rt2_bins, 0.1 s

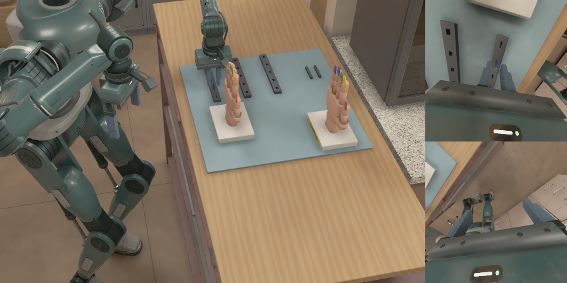R 352 -298 1219, 0 0 -100, 0 -100 0, 110. L 396 226 926, 0 1 -100, -87 -50 -1, 18. Base. Camera 892 -1263 2215, -23 67 -70, 95 32 0

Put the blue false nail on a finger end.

0 128 128 128 128 128 128 0 127 128 128 128 128 128 254 128 128 128
